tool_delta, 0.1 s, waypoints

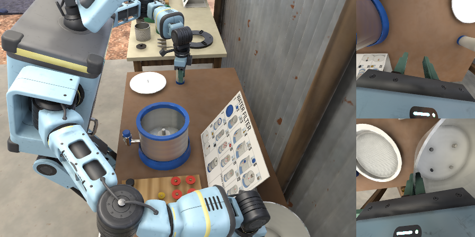R 164 819 315, -3 100 0, 99 3 13, 3. L 10 741 1048, 0 100 0, 19 0 98, 39. Base. Camera 962, -1 69 72, 100 1 0

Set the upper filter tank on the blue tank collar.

R501502449497499501497 L501500499500500500500 B500500500
